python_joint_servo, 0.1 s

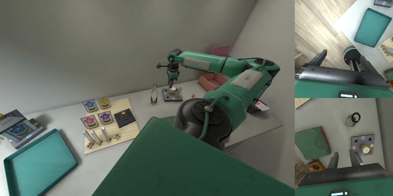R joints 91 113 -96 108 -92 85 -43, 303 -682 242, 0 -1 -100, 61 -79 1, 36. L joints 124 56 -111 92 109 -98 34, 591 382 463, 0 0 -100, 0 -100 0, 110. Torso joints 727. Base. Head -57 44. Camera 98 -70 721, 39 -60 -70, -84 -55 0
right.servo_j([1.585, 1.965, -1.674, 1.877, -1.613, 1.482, -0.743])
right.gripper.move(0.036)
left.servo_j([2.170, 0.973, -1.937, 1.598, 1.902, -1.702, 0.587])
left.gripper.move(0.110)
torso.move(0.727)
base.move(0.000, 0.000, 0.000)
head.move(-0.993, 0.775)

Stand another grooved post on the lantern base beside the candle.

right.servo_j([1.573, 1.920, -1.674, 1.982, -1.611, 1.473, -0.616])
left.servo_j([2.171, 0.973, -1.936, 1.598, 1.902, -1.703, 0.586])
